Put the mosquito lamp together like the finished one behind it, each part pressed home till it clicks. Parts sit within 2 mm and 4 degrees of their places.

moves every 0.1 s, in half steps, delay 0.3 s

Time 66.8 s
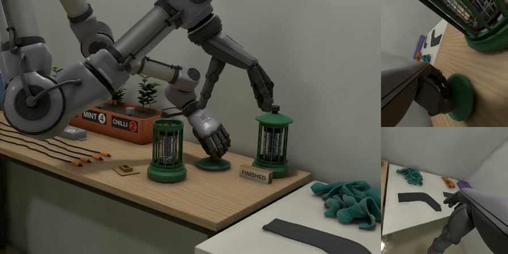C515 R521561507500600500599500512096t515488623i526605624m505606625r484606622l460602603e441556463 L520636667537590521452500588034t515479625i523430626m505430625r487430622l467428609e435550642

Li499507500m500505500r501506499l501504500
L500502500i499508499m500505500r501506500l501504500
Li499509499m500505500l501504500
Li499509499m500506500r500505500l501504500
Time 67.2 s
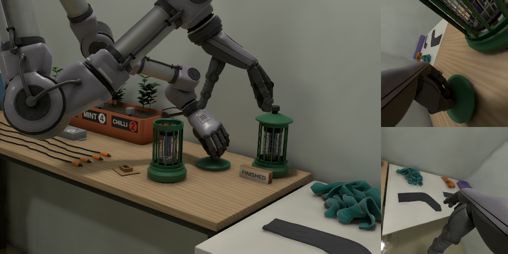C515 R521561507500600500599500512096t515488623i526605624m505606625r484606622l460602603e441556463 L521636667537590521452500588025t515476625i522435626m505436625r488438622l468434609e435550642

Li499509499m500501500r501506500l501504500
Lt500492498m500502499l501505500
Lt502478495i499511496m500504498l501507500
Lt503466489i499517492m500508496l501506500
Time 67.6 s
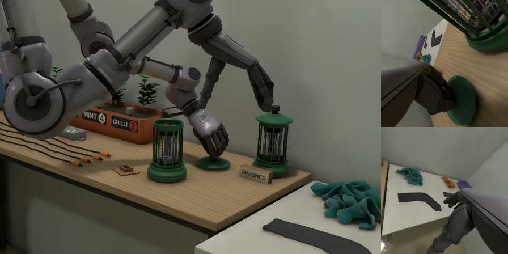C515 R521561507500600500599500512096t515488623i526605624m505606625r484606622l460602603e441556463 L521635667537590520452500588023t515479625i522440627m505441626r488444622l469439609e435550642

Lt505459484i498522489m500510495
L497498499t505461485m500511495
L497488499i498523490m500513494r500501500l500502500
L500466500500502500500t505465487i498522491
